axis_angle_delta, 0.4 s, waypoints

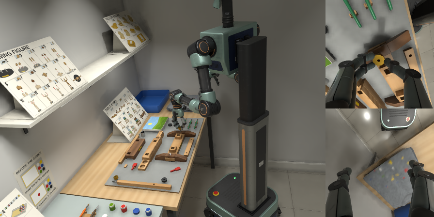R 433 -238 162, 0 0 -100, 0 100 0, 126, tips 0 -75 146, 12 74 147, -12 74 147. L 273 280 86, 1 1 -100, -100 -7 -1, 19, tips 0 18 145, 12 -19 147, -12 -17 146. Base. Camera -980 1276 992, 74 -52 -42, -62 -77 -15

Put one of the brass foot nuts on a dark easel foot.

right position: 0.0 0.0 0.0; rotation: 0.34 -0.94 0.01 0.1
left position: -0.1 0.0 -0.4; gripper: 0.4; thumb: 0.0 -0.4 -0.1; index: 0.0 0.5 -0.1; middle: 0.0 0.2 0.0
base: 0.0 0.0 0.0
